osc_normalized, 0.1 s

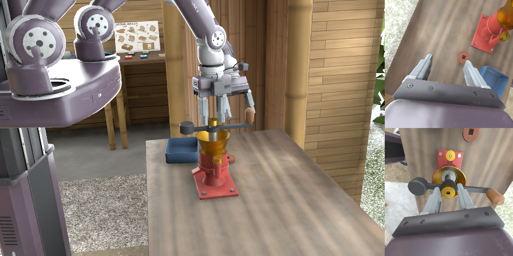R 413 51 206, 0 0 -100, 89 45 0, 41. L 498 285 144, 23 -52 -82, -92 -39 -1, 76. Base. Camera 453 -956 552, -9 93 -35, 100 8 -5

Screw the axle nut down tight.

[0.000, 0.000, 0.000, -0.007, 0.000, 0.355, 0.13, 0.000, 0.000, 0.000, 0.000, 0.000, 0.000, -0.63, 0.000, 0.000, 0.000]
